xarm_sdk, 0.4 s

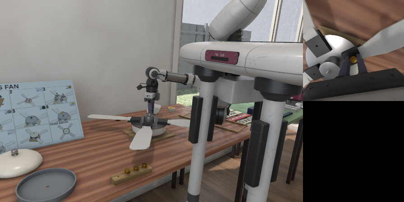R 602 142 104, 0 0 -100, 73 -68 0, 20. Base. Camera -510 637 490, 88 -39 -25, -40 -92 4
arm.set_servo_cartesian([602.0, 142.0, 104.3, 179.8, -0.2, 47.3])
arm.set_gripper_position(156)
base.move(0.0, 0.0, 0.0)

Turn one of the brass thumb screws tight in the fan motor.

arm.set_servo_cartesian([602.3, 142.9, 104.3, 179.9, -0.7, 43.2])
arm.set_gripper_position(93)
